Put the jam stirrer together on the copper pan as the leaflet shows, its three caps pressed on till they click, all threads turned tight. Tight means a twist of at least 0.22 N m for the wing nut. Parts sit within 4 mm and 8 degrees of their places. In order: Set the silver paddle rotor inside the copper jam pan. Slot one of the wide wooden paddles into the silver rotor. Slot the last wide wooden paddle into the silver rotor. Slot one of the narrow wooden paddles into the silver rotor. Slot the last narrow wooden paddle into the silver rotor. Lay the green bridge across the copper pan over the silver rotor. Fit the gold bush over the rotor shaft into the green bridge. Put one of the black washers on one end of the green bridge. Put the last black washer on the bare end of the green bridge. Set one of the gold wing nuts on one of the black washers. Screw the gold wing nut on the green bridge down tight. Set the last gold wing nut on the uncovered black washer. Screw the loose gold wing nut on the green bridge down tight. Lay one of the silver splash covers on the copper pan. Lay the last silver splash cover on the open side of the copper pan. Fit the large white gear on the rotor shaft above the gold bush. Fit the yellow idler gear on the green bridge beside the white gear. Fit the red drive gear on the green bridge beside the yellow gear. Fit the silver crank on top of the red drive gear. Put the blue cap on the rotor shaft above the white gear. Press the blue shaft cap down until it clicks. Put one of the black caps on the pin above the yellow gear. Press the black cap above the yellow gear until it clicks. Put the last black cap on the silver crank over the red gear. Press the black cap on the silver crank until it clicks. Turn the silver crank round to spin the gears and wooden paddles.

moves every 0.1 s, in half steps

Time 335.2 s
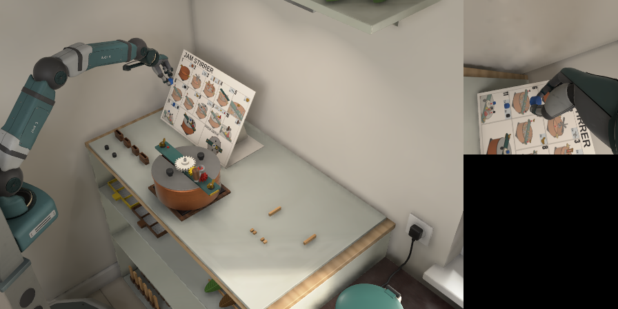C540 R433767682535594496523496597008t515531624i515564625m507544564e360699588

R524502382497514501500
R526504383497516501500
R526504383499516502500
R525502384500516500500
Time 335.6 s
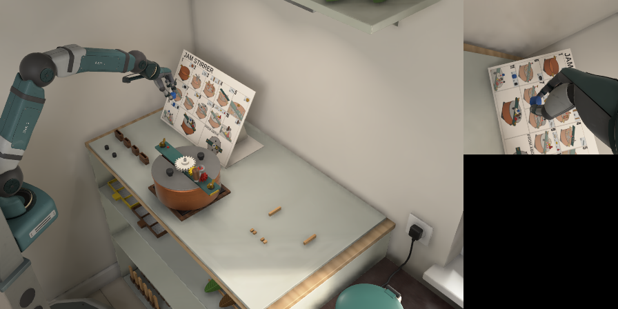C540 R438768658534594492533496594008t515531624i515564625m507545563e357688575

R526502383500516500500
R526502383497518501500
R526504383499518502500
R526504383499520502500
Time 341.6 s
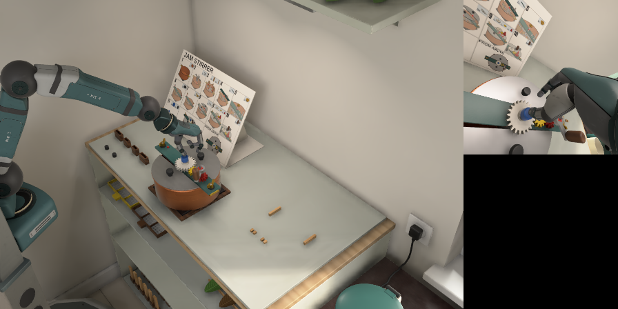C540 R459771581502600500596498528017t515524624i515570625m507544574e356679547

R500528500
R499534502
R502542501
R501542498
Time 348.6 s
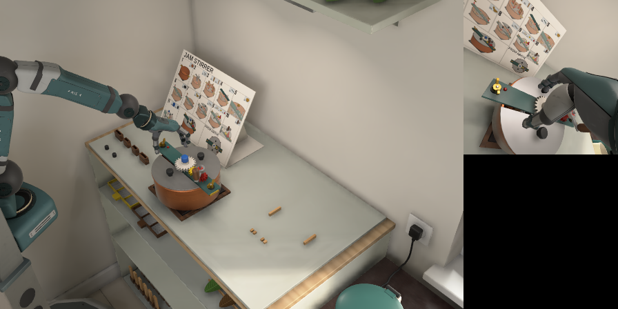C540 R439772590502600500592498539075t515503625i523592626m506596626e345674546

R406508575499476502500t499508500i501494499m500489500
R406510575501476503500t500510500i501491500m500488500
R404516574501476503500t500511500i500490500m500488500
R406526575501474503500i500490500m500488500
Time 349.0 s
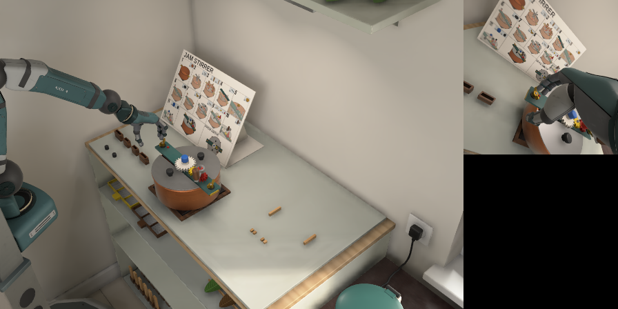C540 R420775604501600500584499554053t515514625i524583626m506582626e337673546

R409538574499474502500t500508499i500490499m500488499
R410546572499474502500t500508500i500488500m500494500
R411550570502474501500t500502500i500494500m500495500
R411550570502474501500t500503500i500495500m500497500
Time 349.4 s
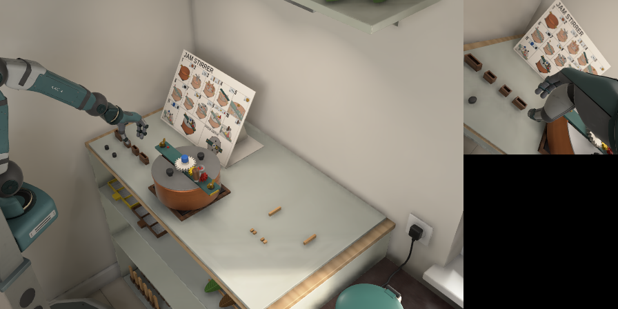C540 R403784617501600500573499568036t515521625i524572626m506573626e336673549

R411550570501474503500i500497499m500498499
R411552570499472502500t501511498i499493499m500495499
R411552570500472500500t500504499i500498499m500498499
R409552569502472501500t501510498i499495499m500495499
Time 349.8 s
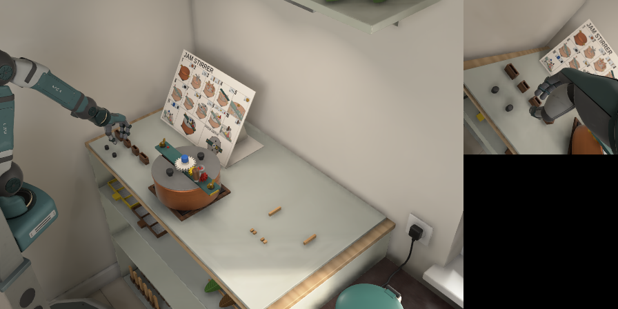C540 R386794630501600500558500581025t515527624i523567625m506568624e338675557

R409552569501474503500t500496501i500503501m500501501
R415548566499476502500t500496501
R443532544500484500500
hold
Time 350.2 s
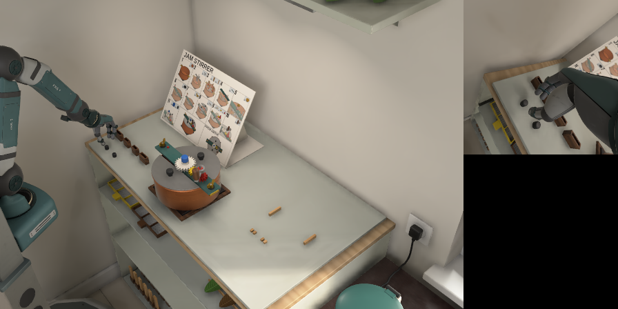C540 R373802640500600499547501588030t515525624i523569626m506569625e339678567

R491502504
hold
R496502503500500500500
R499500502
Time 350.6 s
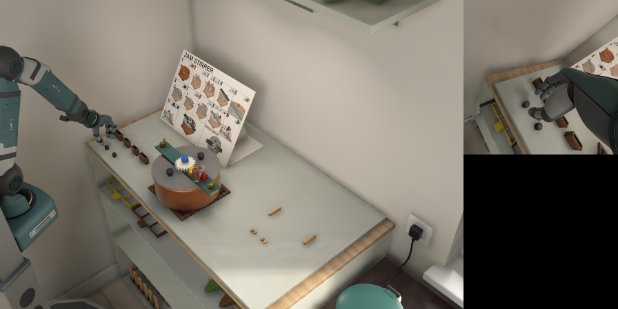C540 R372802641500600500546500589030t515524624i523570626m506569625e338678568

hold
R499500502
hold
hold
hold
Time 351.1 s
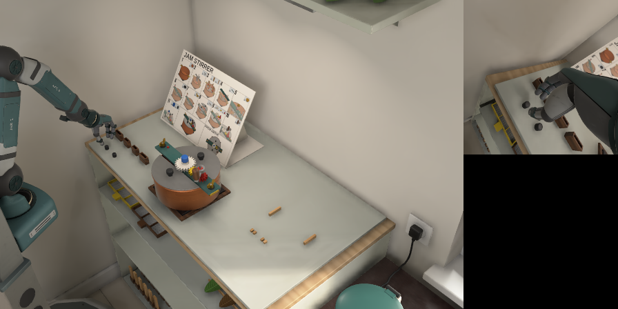C540 R372802641500600500546500589030t515524624i523570626m506569625e338678568

R495522502500498500500
R490544506
R493548505500498500500
R496536503
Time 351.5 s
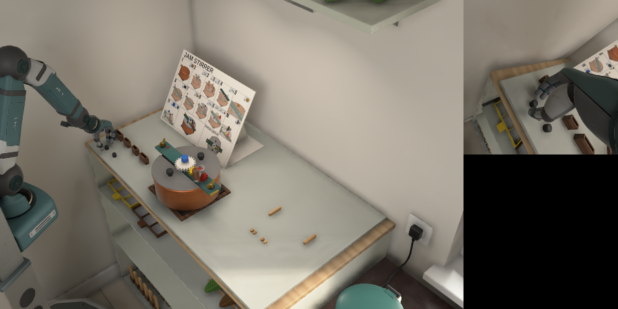C540 R371809642500600500545500589030t515524624i523570626m506569625e341681573

R498518499
hold
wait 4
R501500498
hold
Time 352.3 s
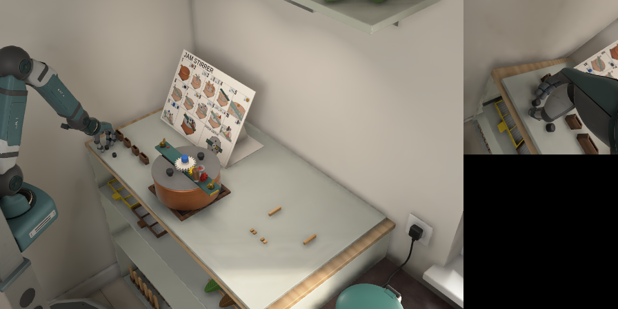C540 R371811641500600500545500589030t515524624i523570626m506569625e342682575

hold
hold
Rt500505500i500494500m500495500
hold
Rt500505500i500493500m500495500
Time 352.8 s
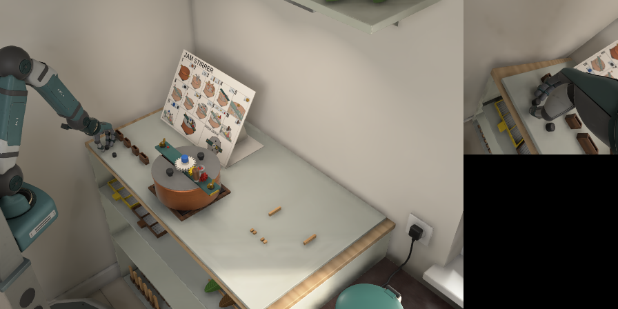C540 R371811641500600500545500589022t515528624i523565626m506565626e342682575

Rt500504500i500493500m500495500
Rt500504500i500493500m500495500
Rt500504500i500493500m500495500
Rt500504500i500493499m500494500
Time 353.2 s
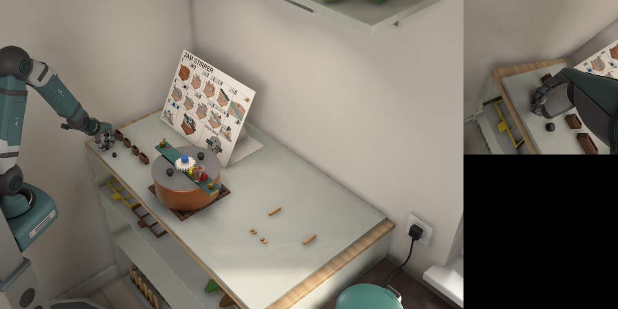C540 R371811641500600500545500589012t515532624i524557626m506560626e342682575

Rt500504500i500493499m500495500
Rt500499500i500498499m500494500
Rt500504499i500497499m500499499
Rt501509497i499496498m500497498
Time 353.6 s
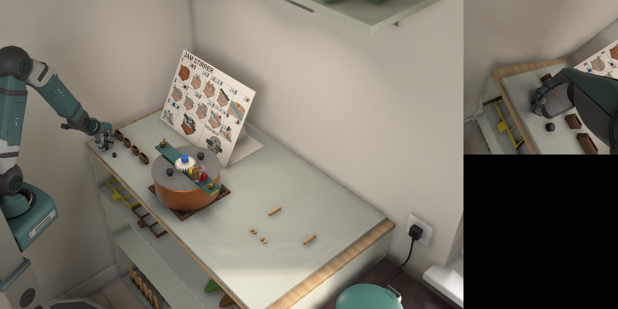C540 R371811641500600500545500589009t515531625i524555626m506556626e342682575

Rt501515496i499494498m500497497
R512484490500504500500t501511497i499495498
R533456472500510500500
R554438454500518500500m500495498
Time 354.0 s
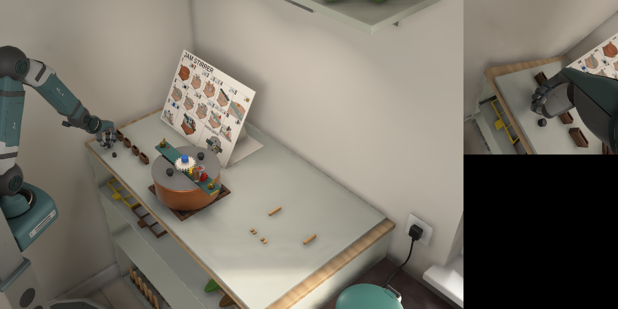C540 R373807639500600500548500588007t515533624i525555625m506557625e341680571

R569438442500522500500
R578448437500524500500t502511497i498494498
R583452433498526499500t502512496m499494497
R584452431498526499500t502513496i498493498m499493497
